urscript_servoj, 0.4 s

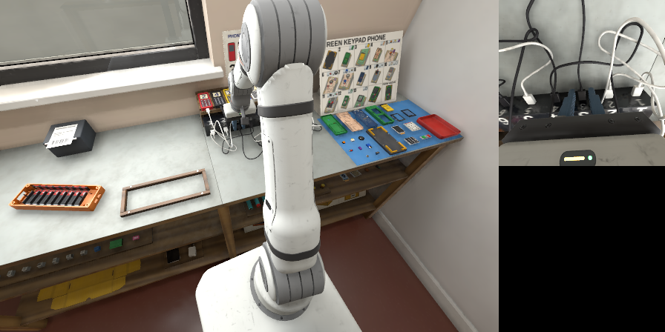R joints 10 24 107 2 34 -6, 611 -97 40, 26 -3 -96, 10 99 -1, 25. Torso joints 325. Base. Camera -5 120 572, 59 -25 -77, -39 -92 0
servoj([0.1804, 0.4107, 1.8652, 0.0272, 0.6002, -0.0988])
rq_move(198)
set_torso([0.325])
set_base([0.000, 0.000, 0.0000])

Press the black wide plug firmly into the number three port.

servoj([0.2009, 0.2665, 1.9211, 0.0326, 0.6873, -0.1211])
rq_move(188)
